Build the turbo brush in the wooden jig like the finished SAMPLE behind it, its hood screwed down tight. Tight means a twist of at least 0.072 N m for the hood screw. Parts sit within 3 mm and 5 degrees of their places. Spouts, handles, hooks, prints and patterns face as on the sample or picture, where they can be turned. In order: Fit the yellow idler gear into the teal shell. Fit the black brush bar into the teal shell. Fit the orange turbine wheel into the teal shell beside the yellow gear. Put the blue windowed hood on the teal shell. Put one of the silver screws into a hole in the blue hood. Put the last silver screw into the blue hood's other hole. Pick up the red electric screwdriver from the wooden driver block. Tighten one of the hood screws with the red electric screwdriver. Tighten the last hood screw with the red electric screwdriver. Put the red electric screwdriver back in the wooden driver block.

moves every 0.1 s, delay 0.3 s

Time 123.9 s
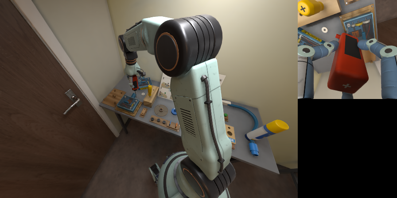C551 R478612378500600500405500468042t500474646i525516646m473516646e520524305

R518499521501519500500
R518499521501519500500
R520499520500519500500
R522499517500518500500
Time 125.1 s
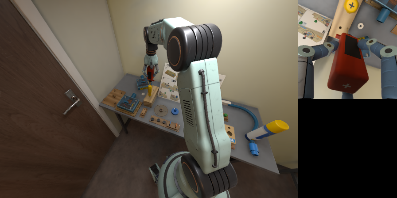C551 R506611400500600500413499550042t500474646i525516646m473516646e529530317

R502500500
hold
R500499500500500500500
hold
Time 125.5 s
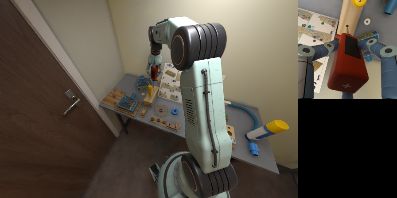C551 R512611401500600501420500560042t500474646i525516646m473516646e531530318

hold
R500505499
R500511499
R500512499
R500510500
R500510500
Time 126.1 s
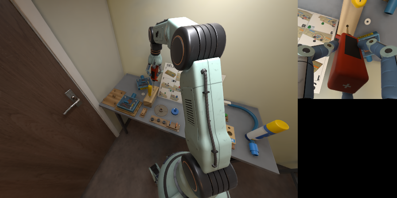C551 R512613401500600501420500560042t500475646i525516646m473516646e531530318

R500511499
R500517499
R500522500
R500522500i470489485m533492485
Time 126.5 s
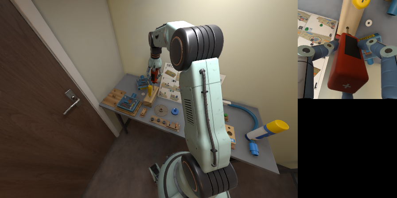C551 R512618401500600501420500560042t500475646i525516646m473516646e531531319

R500518500
R500512499
R500507500500500500500
R500503500m532492485
